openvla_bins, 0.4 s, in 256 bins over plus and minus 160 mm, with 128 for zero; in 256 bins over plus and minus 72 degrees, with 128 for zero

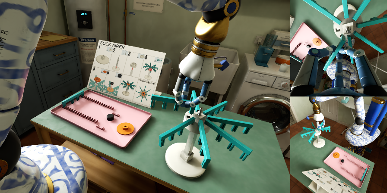R 114 16 477, -16 81 56, -13 54 -83, 4, tips 0 -16 146, 7 4 144, -4 4 145. Camera 514, 8 -85 -53

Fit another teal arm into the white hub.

128 129 129 128 129 128 21 128 128 128 128 128 128 128 128 128
